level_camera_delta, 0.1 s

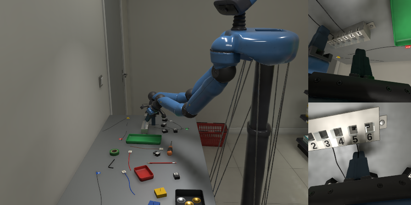R -20 822 1953, 0 100 0, 3 0 100, 1. L -63 741 1838, -44 81 40, -67 0 -74, 0. Base. Camera 853, -1 32 95, 100 2 0

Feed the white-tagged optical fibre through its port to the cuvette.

R498500500500500500501 L500500500500500500501 B500500500
